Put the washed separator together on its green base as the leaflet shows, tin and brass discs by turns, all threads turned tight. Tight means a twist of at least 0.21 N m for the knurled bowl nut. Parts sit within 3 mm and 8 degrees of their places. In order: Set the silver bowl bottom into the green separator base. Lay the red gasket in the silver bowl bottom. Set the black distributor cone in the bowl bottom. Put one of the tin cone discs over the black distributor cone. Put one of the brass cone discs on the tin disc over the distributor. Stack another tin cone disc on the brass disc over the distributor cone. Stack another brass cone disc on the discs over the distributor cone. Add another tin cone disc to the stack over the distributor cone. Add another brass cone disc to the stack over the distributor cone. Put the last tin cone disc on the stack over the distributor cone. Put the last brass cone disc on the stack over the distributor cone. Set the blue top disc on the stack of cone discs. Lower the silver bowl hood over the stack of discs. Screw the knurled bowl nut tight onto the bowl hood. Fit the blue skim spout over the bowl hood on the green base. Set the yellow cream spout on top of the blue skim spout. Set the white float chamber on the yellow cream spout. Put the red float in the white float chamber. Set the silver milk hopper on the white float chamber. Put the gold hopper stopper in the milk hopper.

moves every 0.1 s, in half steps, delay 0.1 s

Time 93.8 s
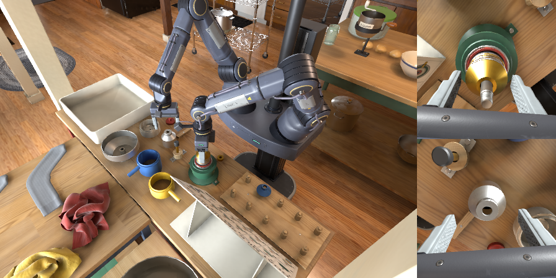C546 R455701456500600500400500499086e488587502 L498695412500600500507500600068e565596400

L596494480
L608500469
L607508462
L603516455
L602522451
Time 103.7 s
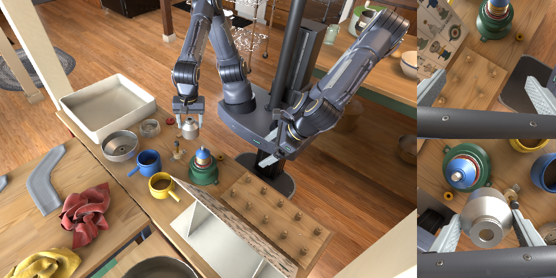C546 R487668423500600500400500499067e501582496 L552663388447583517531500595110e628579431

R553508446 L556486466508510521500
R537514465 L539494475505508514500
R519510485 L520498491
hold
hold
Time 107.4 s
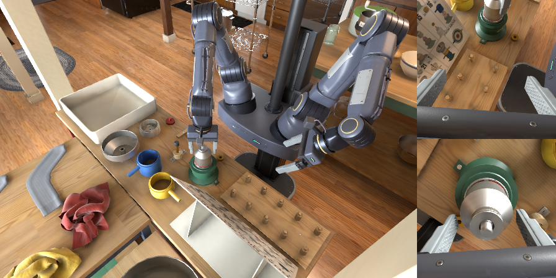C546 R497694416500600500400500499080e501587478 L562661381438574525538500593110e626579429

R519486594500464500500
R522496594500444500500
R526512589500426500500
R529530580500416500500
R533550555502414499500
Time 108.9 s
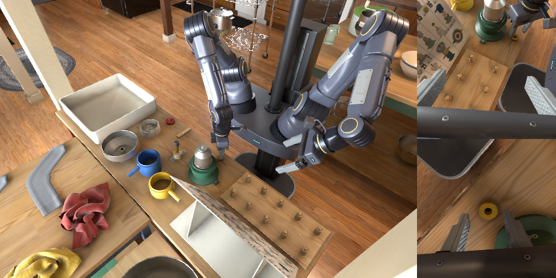C546 R516717432500600501510500401046e494594471 L562661381438574525538500593110e626579429

hold
R498508501
R497518499
R498526501
R498528501
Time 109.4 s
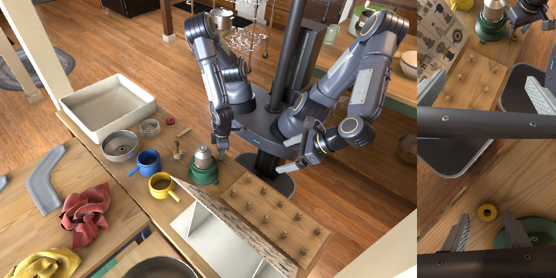C546 R516719432500600500510500401046e495595470 L562661381438574525538500593110e626579429

R499526503
R501520502499500498479
R501512502
R499504503
hold
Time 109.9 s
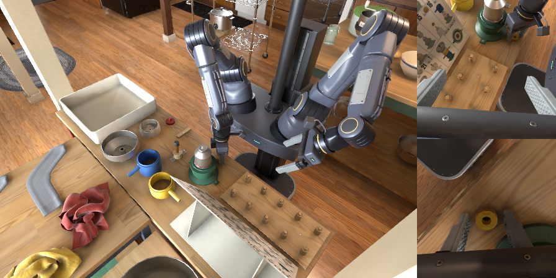C546 R516725431501600500510500401046e495598465 L562661381438574525538500593110e626579429

hold
hold
R501496502
R501482502
R498462501500500500495
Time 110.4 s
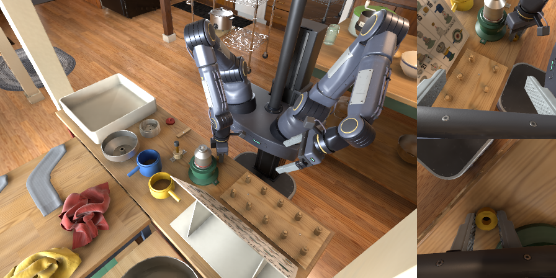C546 R516724431501600500510500401029e495598465 L562661381438574525538500593110e626579429

R493432497500498500500
R490410492500494500500
R486398487500478500500
R480394482500462500500
R476398475500450500500
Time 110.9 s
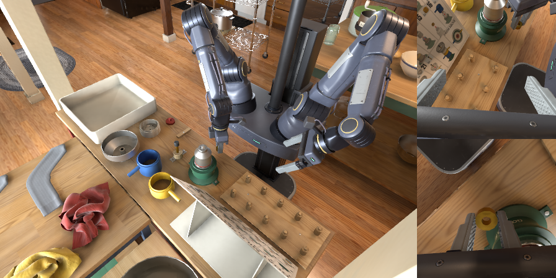C546 R513704429500600500521500402029e492591479 L562661381438574525538500593110e626579429

R471404472500442500500
R463406465500438500500
R458412461500438500500
R455432456500440500500
R454458454500444500500
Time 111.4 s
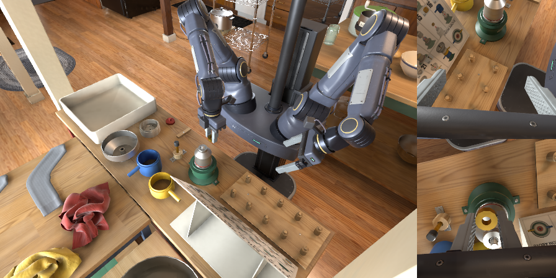C546 R504680420501600500566500425029e488589490 L562661381438574525538500593110e626579429

R461490461500454500500
R475512474498466501500
R486514487498482501500
hold
hold
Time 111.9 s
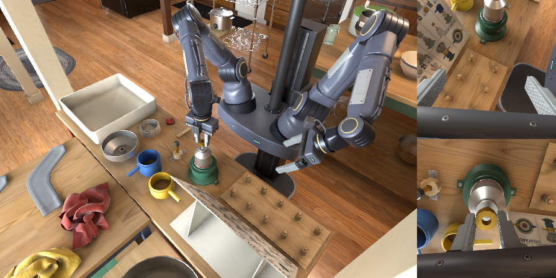C546 R497679412500600500586500449029e483594485 L562661381438574525538500593110e626579429

hold
R501504502
R501512502
R501514502
R501514502
R501512504
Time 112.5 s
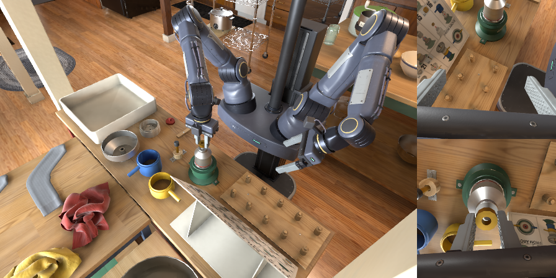C546 R497681412500600500586500449029e483595484 L562661381438574525538500593110e626579429

R501510504
R501506504
R501502504501506502490
R501502504501546502500
R501502504502590499500
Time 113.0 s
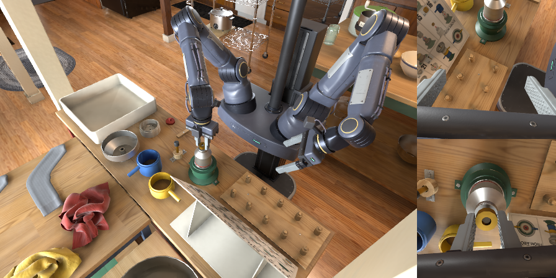C546 R497683412500600500585500448029e483595484 L562661381438574525538500593110e626579429

R501502504502612499500
R501502504502616499500
R501502504500616500500
R499502506501620502500
R499502506502620499500
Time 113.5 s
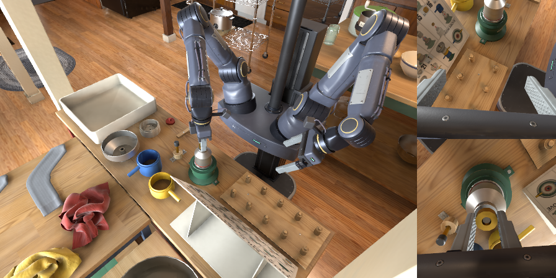C546 R497683412500600499511499401029e489591483 L562661381438574525538500593110e626579429

R499502506502618499500
R499502506502618499500
R499502506503618501500
R499502506503620501500
R499502506502620499500
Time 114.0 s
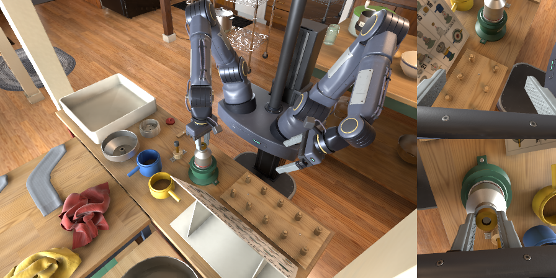C546 R497683412500600499420500441029e496588482 L562661381438574525538500593110e626579429

R499502506500618500500
R499502506500618500500
R499502506502618499500
R499502506502620499500e540492487
R501502504500620500500
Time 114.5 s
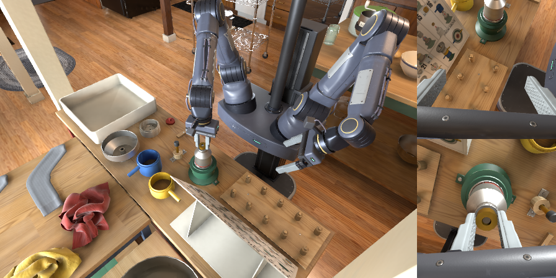C546 R497683412500600499408500540029e504585480 L562661381438574525538500593110e626579429

R501502504500618500500 L499498503
R501502504500618500500
R499502506500618500500
R499502506500618500500
R501502504500618500500
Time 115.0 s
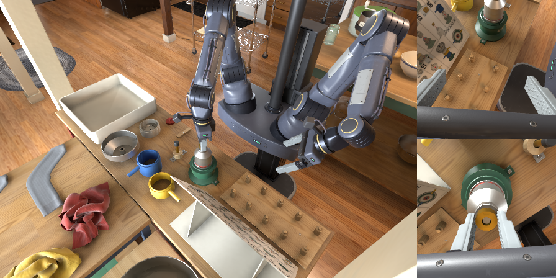C546 R497683412499600500489500599029e514584477 L562661381438574525538500593110e626579429

R501502504500618500500
R501502504500610500500
R501502504500572500500
R501502504500532500500
hold
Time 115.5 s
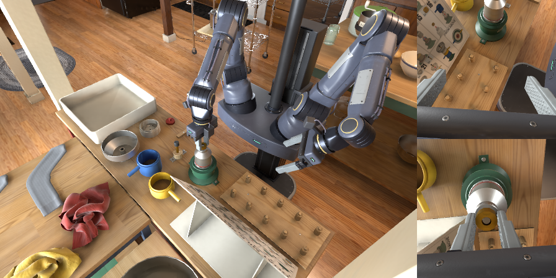C546 R497683412499600500572500569029e523584474 L562661381438574525538500593110e626579429

hold
R501502504500500500511
hold
hold
hold
R499500503
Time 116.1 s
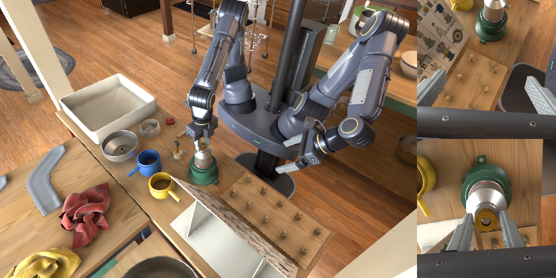C546 R497683412500600500574500567040e523584474 L562661381438574525538500593110e626579429

hold
R499498503500492500500
R499498503500456500500
R499498503500416500500
R499498503499394498500
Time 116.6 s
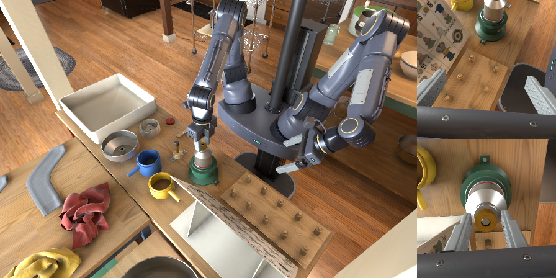C546 R497683412499600500559500581040e522584474 L562661381438574525538500593110e626579429

R499498503499394498500
R499498503500390500500
R501498502500392500500
R501498502500390500500
R499498503500390500500
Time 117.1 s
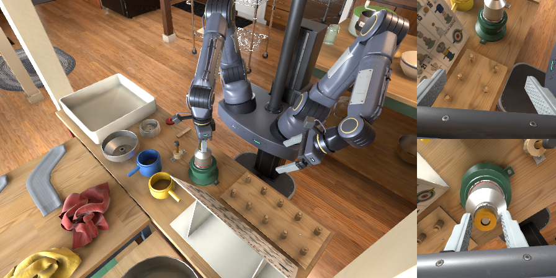C546 R497683412500600500467500594040e512584478 L562661381438574525538500593110e626579429

R499500503500388500500
R501500502500392500500
R501498502500392500500
R499498503500394500500
R499498503499390498500
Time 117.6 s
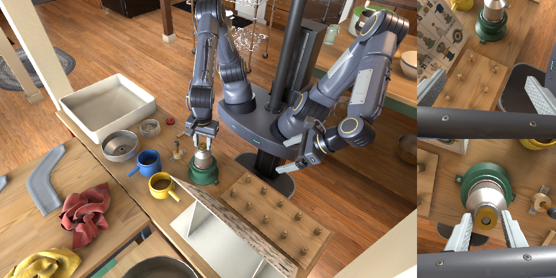C546 R497683412500600500403500525040e504585480 L562661381438574525538500593110e626579429

R499498503499390498500
R501498504500390500500
R502500503500390500500
R501500502500390500500
R498498501500394500500
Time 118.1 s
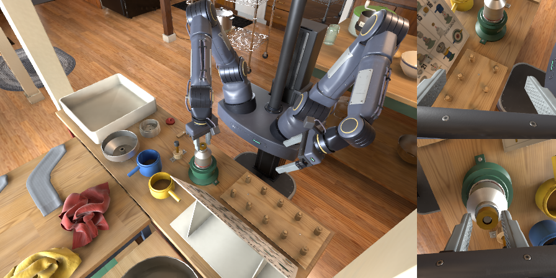C546 R497683412501600500426500432040e496588482 L562661381438574525538500593110e626579429

R499498503500392500500
R502500503500390500500
R502500503500390500500
R501498502499390498500
R498498501497392499500
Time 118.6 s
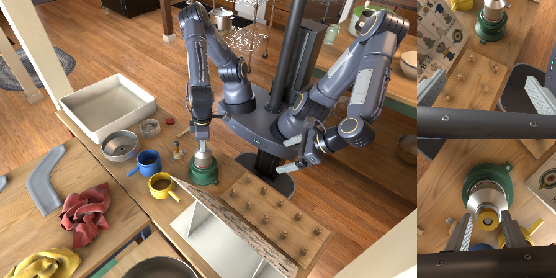C546 R497683412500600501515501401040e489591483 L562661381438574525538500593110e626579429

R499498503498390501500
R501498504500392500500
R501498502500400500500
R501500502500436500500
R501500502500474500500
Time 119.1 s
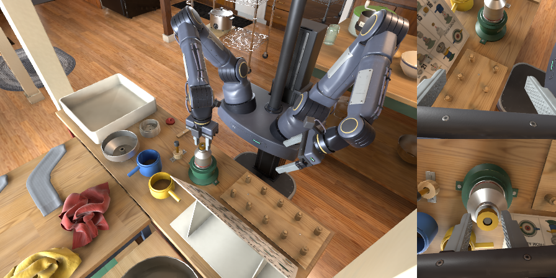C546 R497683412500600500588500453040e482595484 L562661381438574525538500593110e626579429

hold
R499498503500500500486
hold
hold
hold
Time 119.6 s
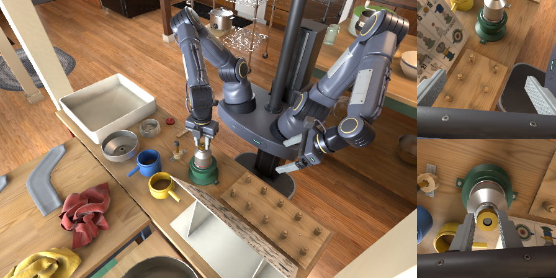C546 R497683412500600501591500458028e482596484 L562661381438574525538500593110e626579429

R499500503500510500490
R499500503500548500490
R499500503500588500490
R499500503500610500500
R498500504500616500500
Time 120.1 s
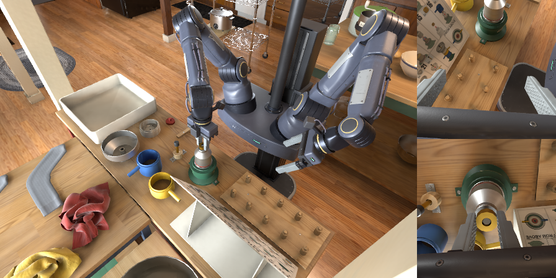C546 R497683412501600500565500424027e484595483 L562661381438574525538500593110e626579429

R498500504500618500500
R498500504501620502500
R496500505501618502500
R496500505501620502500
R496500505501620502500
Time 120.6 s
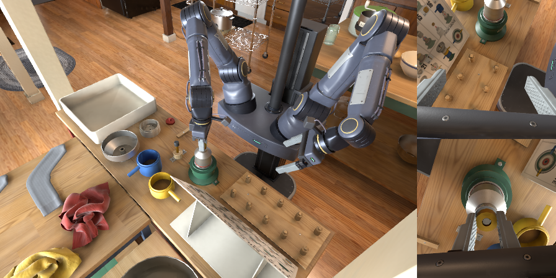C546 R497683412501600500467500405027e491590483 L562661381438574525538500593110e626579429

R497500507501616502500
R497500507501618502500
R497500507502618499500
R498500508502620499500
R498500508503616501500
